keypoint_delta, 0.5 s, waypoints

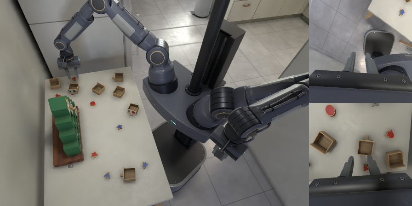R -411 909 856, 2 99 -10, -97 0 -23, 34. L 287 717 317, 0 100 0, -68 0 73, 25. Base. Camera 1012, 5 80 60, 100 -7 0

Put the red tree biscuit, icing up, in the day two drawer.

R476538550487501541501501507 L500500500 B500500500
